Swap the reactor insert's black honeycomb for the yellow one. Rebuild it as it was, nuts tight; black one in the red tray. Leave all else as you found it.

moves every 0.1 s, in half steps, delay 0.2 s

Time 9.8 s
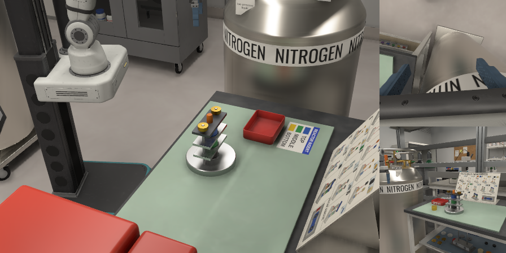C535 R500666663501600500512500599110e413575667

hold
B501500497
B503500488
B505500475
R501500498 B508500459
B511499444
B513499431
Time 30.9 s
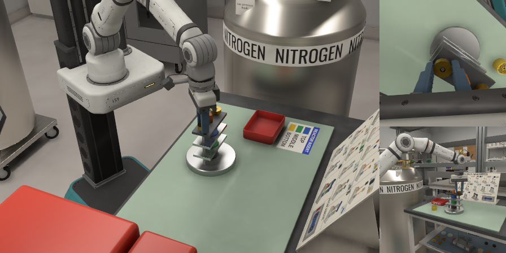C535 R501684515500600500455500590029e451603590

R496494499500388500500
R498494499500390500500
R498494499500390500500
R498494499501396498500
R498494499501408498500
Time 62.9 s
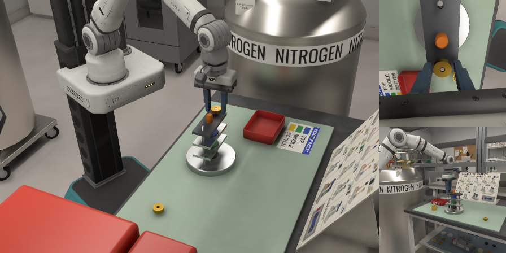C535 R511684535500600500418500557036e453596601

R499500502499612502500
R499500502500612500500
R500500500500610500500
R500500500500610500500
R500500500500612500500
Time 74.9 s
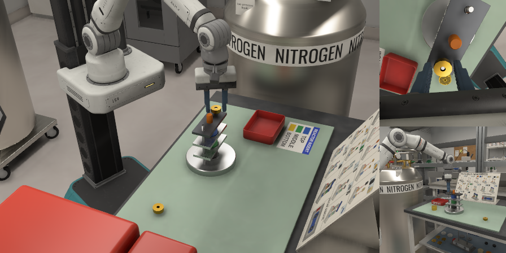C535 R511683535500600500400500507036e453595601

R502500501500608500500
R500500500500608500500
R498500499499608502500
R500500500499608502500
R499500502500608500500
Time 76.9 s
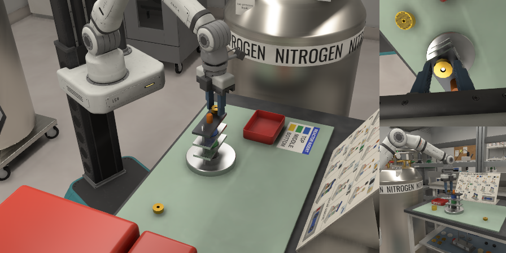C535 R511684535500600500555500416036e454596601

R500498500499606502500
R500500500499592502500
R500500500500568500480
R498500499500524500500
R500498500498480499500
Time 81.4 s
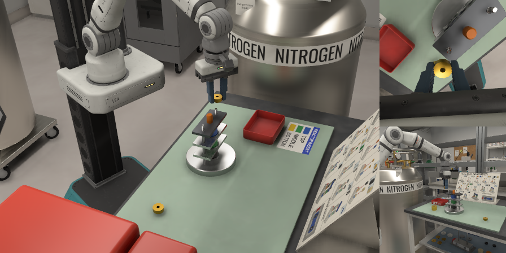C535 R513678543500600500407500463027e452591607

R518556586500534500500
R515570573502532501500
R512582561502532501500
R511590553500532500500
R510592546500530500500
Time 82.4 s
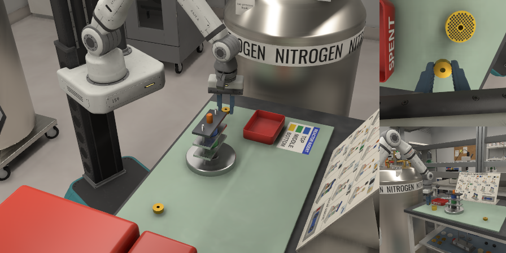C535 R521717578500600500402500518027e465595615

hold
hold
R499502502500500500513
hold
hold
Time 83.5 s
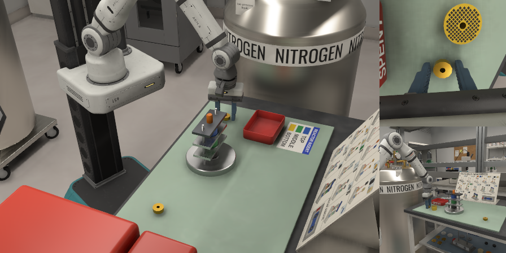C535 R521720579500600500402500519040e466596614

R490436460476500504500
R484436444469500506500
R484440438465500505500
R482444435465500507500
R481446435465500507500
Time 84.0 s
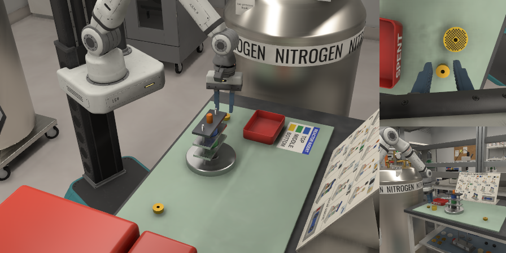C535 R518705569497598482402500519034e459590619

R482446435463500506500
R482446435463500506500
R482444435463500506500
R482444435463500506500
R484444438465498507500
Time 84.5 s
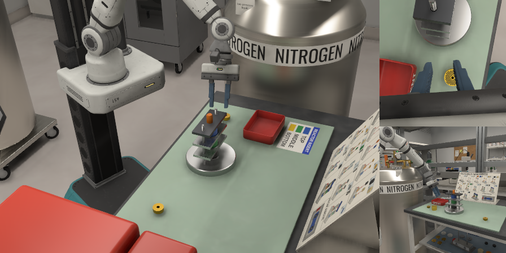C535 R513690551491587451402500519034e455586622

R483446441465500507500
R485454448469500506500
R490466462478500504500
R494478478487500503500
R496490491
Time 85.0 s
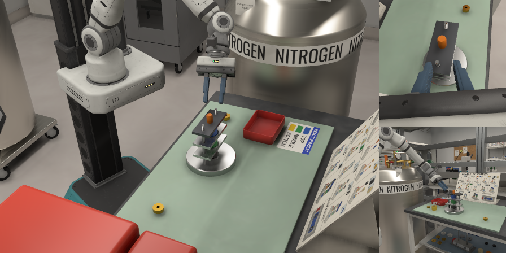C535 R508677536486568428402500519034e453586622

hold
hold
hold
R499512489
R497524474
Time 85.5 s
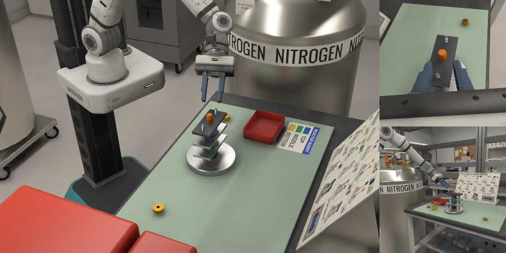C535 R508675534486565425402500519034e453586622

R494532463
R492532461498500499500
R494524469
R495518480
R496508491
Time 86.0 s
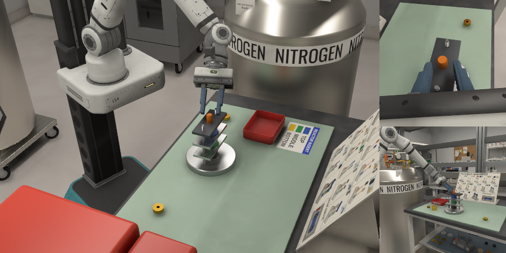C535 R506682526486564425402500519034e455589617

hold
hold
R502500501500500500475
hold
hold
hold
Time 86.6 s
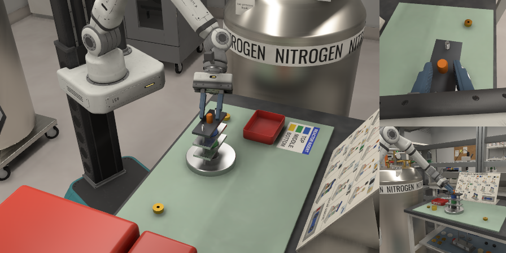C535 R506683524486564425402500519031e456590615

hold
hold
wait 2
R500480500
R500460500
R498436499
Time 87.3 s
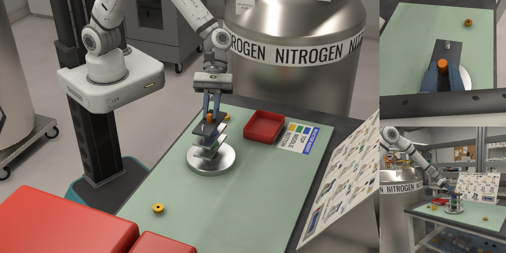C535 R506683524486564425402500519017e456590615

R498420499
R500412500
R499414502
R502428501
R500446500
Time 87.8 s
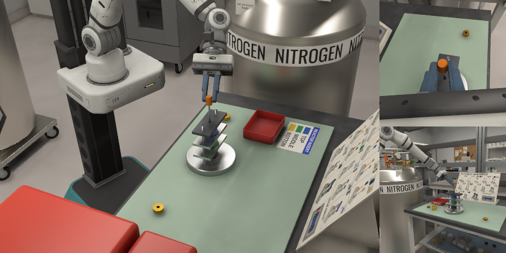C535 R506664524486564425402500519016e449584620

R500470500
hold
hold
hold
R502492499502502492500
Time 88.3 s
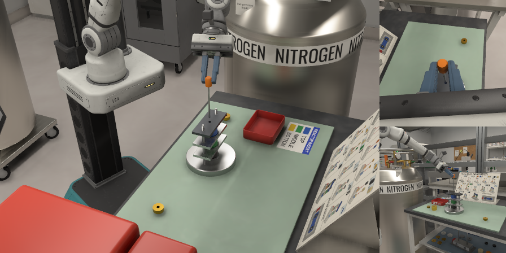C535 R506654525486564425402500519017e447583622

R503486497504506485500
R506496487508510477500
R508512477510512472500
R513526468510514470500
R513532466512516470500
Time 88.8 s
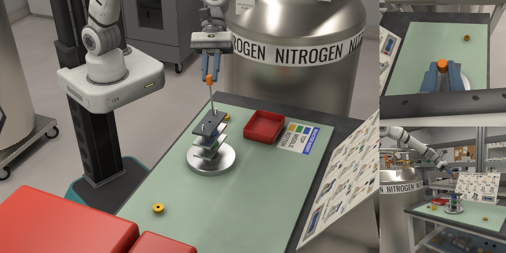C535 R507653523489568427403510523017e446583622

R514534464512516470500
R514536462513516468500
R514536464513516468500
R514536464512516470500
R514536464514516473500
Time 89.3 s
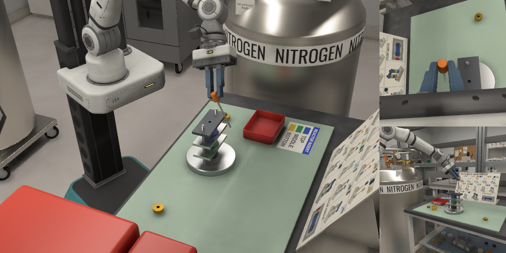C535 R510661514500577436414533539017e448587613

R514536464516518471500
R514536464516518471500
R513534466516518473500
R513534466516518473500
R516534465518518474500
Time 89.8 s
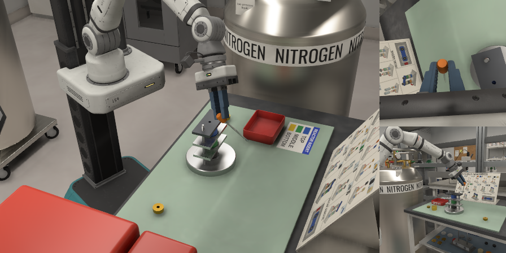C535 R514671504513583446433548557017e451593603

R514534464518518474500
R514536464519518474500
R513534466519518476500
R515534467519520476500
R515534467521520477500
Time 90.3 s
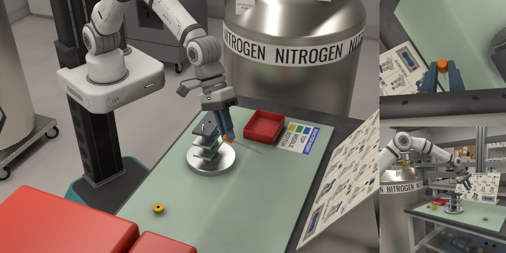C535 R518682493527587458460550577017e453604590

R513534466521518477500
R511536468523518477500
R512536472522518479500
R510538478522520479500
R509542484524520480500
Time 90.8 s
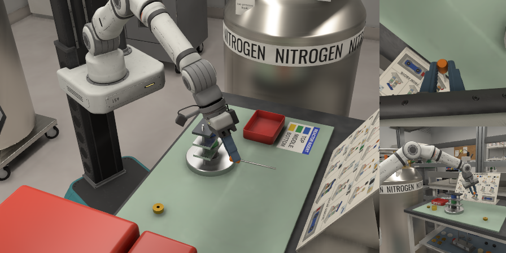C535 R522691484539587470484538591017e454617578

R506544491524518480500
R505548495524518480500
R504548501526518482500
R501550502526518482500
R501554502523516485500
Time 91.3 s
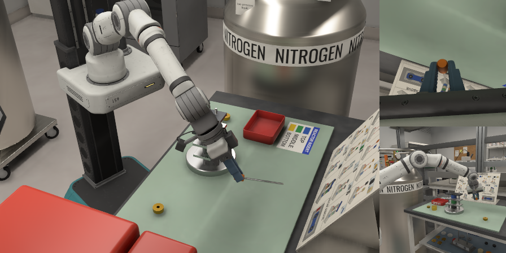C535 R524704481551584481507518598017e453628570

R501554502520512489500
R501546502510506492500
R499536502
R499518502
hold
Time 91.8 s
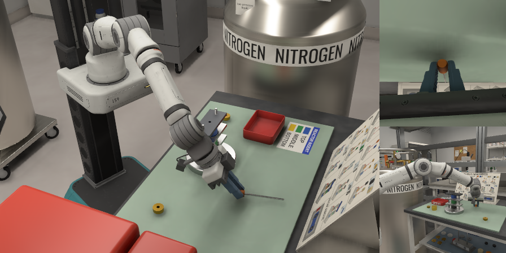C535 R525716481558581489519500598017e453636566

R500502500
hold
R500502500502500501518
hold
hold
hold
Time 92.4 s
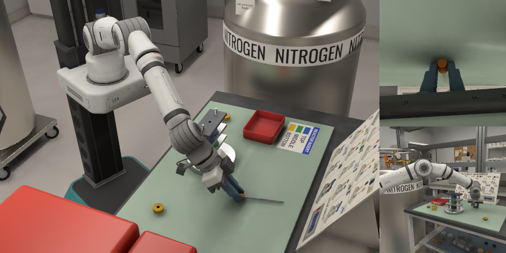C535 R524718482558580489519500598017e453637565

hold
hold
R498496501
R487478503498500501500
R478458504497496503500
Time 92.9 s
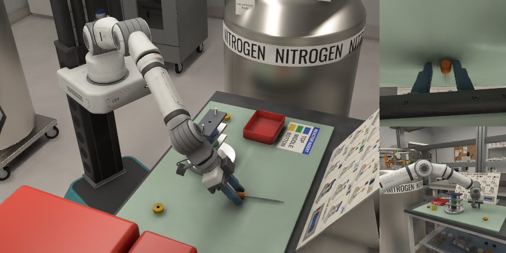C535 R524719482558581489519500598035e453637566

R478436504491486510500
R482428504488478515500
R489426501487474517500
R494432500486472519500
R495438503486470519500
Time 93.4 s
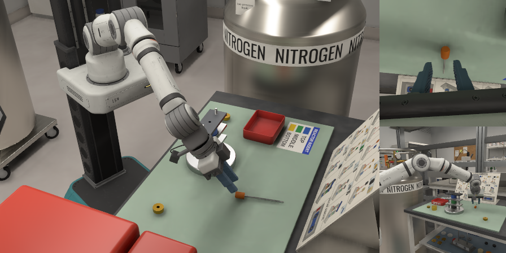C535 R520707482554584489509507599035e451629568

R495440509488470520534
R492442514489470518500
R492448521489470518500
R488454528491470518500
R486460536491468518500
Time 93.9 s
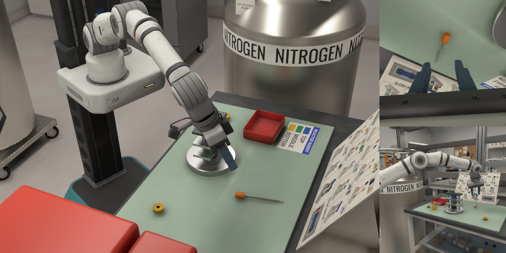C535 R518688485539592492477518596049e453625572

R484466543493468517500
R482472551493468517500
R478476556495468517500
R477478562495468517500
R478480565497468518500
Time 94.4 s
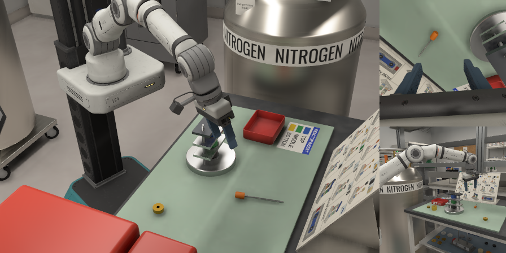C535 R514679496525597495447518583069e453613580

R478480565498468516500
R477482562498468516500
R477482562500468516500
R480486559502468517500
R482494549502470515500
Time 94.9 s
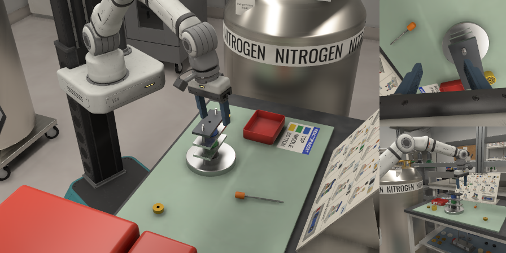C535 R508674513511599497422510562069e451600592

R488506530501476511500
R494516513502484509500
R497514503501492504500
hold
R498498499500500500500
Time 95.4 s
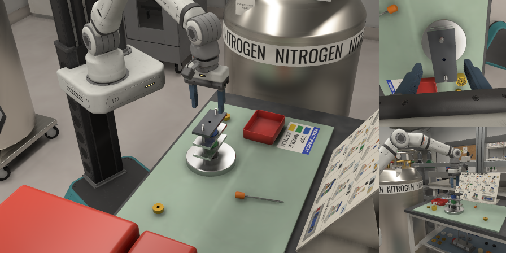C535 R505675522500600500410500544069e451598596

hold
hold
R500516500
R500532500
R500546500
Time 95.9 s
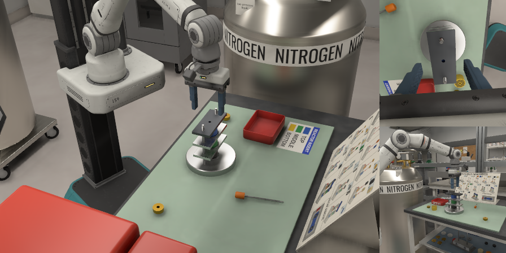C535 R505675522500600500410500543069e451598595

R500548500500502500500
R499538502
R500524500
R500514500
hold
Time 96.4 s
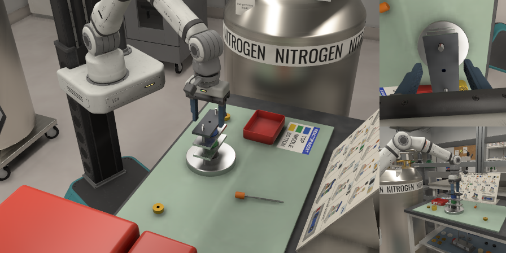C535 R505686522500600500410500544069e453600594

hold
R499498502500500500472
hold
R500500500
hold
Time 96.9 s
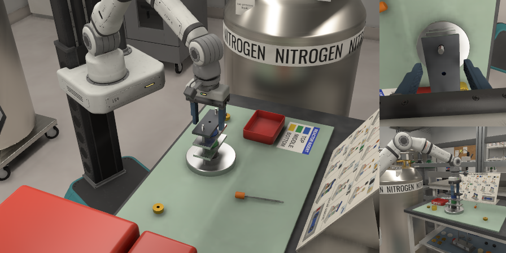C535 R505687522500600500410500544064e453601594

hold
hold
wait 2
R500484500
R500466500
R500452500
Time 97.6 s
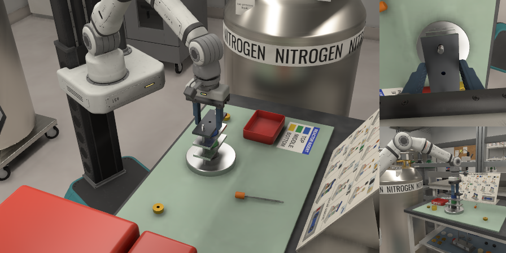C535 R505687522500600500410500544054e453600594

R500452500
R500468500
hold
hold
hold
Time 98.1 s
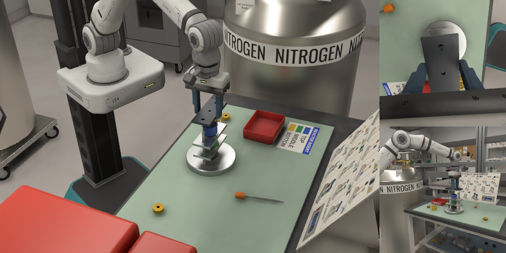C535 R505678522500600500410500544054e452599595

R513490499
R532486496
R560502492
R580528489
R586552488
R579564491
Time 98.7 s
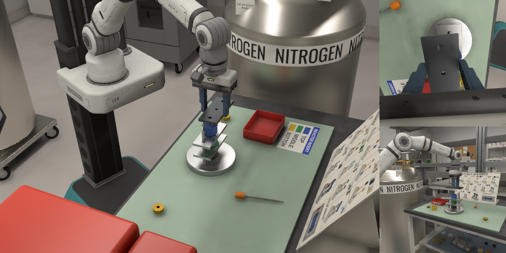C535 R512677521500600500410500544054e456603593

R564576493
R549588495
R541594495
R536594495
R530590498
